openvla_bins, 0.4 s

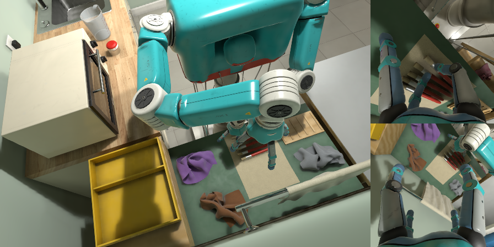R 197 46 589, 14 46 88, 96 -29 0, 126, tips 0 -73 123, 72 0 123, 0 72 123, -72 0 123. L 244 54 1054, 19 44 87, -27 -83 48, 15, tips 0 15 122, 89 0 115, 0 -13 123, -85 0 117. Base. Camera 1773, -14 -46 -88

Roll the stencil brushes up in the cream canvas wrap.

128 128 128 128 128 128 255 128 128 128 128 128 128 128 128 128 128 128 128 128 127 127 128 128 128 32 128 128 128 130 128 126 128 127 129 122 128 123 128 128 128
